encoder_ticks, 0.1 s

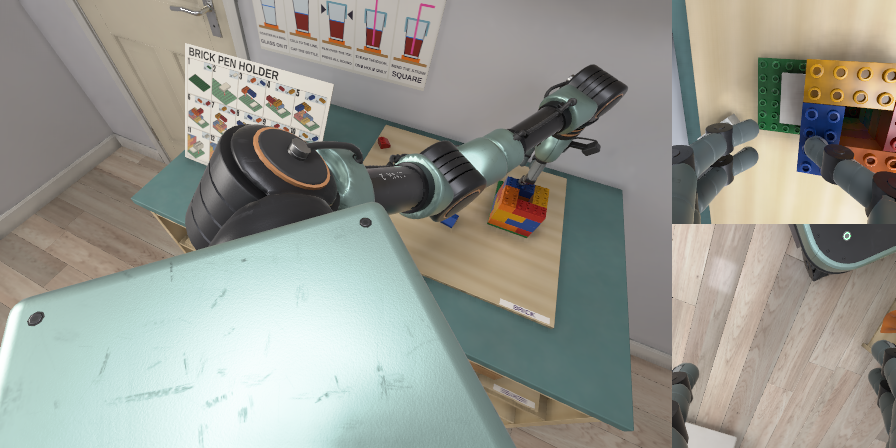R joints -27 18 100 17 -72 -67, 247 -333 608, 0 0 -100, 34 94 0, 126, tips 0 -75 146, 12 74 147, -12 74 147. L joints 54 15 50 3 -95 33, 674 411 913, 13 14 -98, -70 -69 -19, 34, tips 0 24 145, 12 -27 147, -12 -27 146. Torso joints 703. Base. Head 71 55. Camera 71 65 1453, 19 54 -82, 94 -33 0
1738,2258,3181,2245,1230,1289,126,0,-75,146,12,74,147,-12,74,147,2658,2222,2614,2083,965,2429,34,0,24,145,12,-27,147,-12,-27,146,703,0,0,2048,2853,2679

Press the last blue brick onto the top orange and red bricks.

1736,2261,3184,2247,1229,1290,126,0,-75,146,12,74,147,-12,74,147,2652,2222,2647,2077,941,2431,49,0,39,149,12,-27,147,-12,-27,146,702,0,0,2048,2853,2679
